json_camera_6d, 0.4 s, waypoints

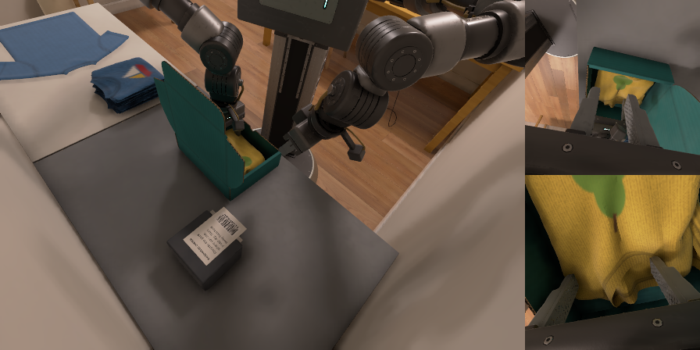R -113 -108 791, -10 57 82, -73 52 -45, 89. L 64 -67 595, -38 23 90, -73 53 -44, 32. Base. Camera 625, 10 -56 -82
{"right": {"position": [-0.113, -0.108, 0.791], "rotation": [0.677, 0.642, -0.361, -0.729, 0.517, -0.448], "gripper": 0.089}, "left": {"position": [0.064, -0.067, 0.595], "rotation": [0.575, 0.818, 0.030, -0.725, 0.527, -0.443], "gripper": 0.032}, "base": [0.000, 0.000, 0.000]}

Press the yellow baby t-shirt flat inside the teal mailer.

{"right": {"position": [-0.112, -0.111, 0.788], "rotation": [0.676, 0.642, -0.361, -0.730, 0.518, -0.447], "gripper": 0.089}, "left": {"position": [0.064, -0.066, 0.595], "rotation": [0.575, 0.818, 0.030, -0.725, 0.526, -0.444], "gripper": 0.032}, "base": [0.000, 0.000, 0.000]}
